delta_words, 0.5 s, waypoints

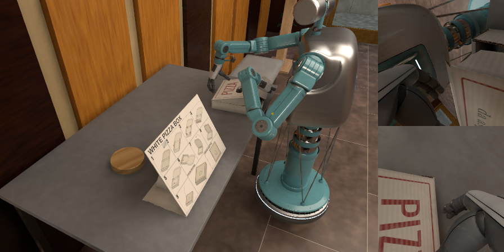R 173 791 1488, 42 89 19, -81 46 -37, 96, tips 15 -12 123, 21 106 124, 4 106 125. L 383 737 1364, 16 43 89, -89 -32 32, 67, tips 15 -6 124, 21 -88 125, 4 -88 125. Base. Camera 885, -1 59 81, 100 2 0

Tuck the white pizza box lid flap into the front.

R right 9 down 19 near 3 tipaway 0t500500500i500500500m500500500 L left 12 down 21 away 4 tipaway 0 open 1t500500500i500499500m500499500 B500500500
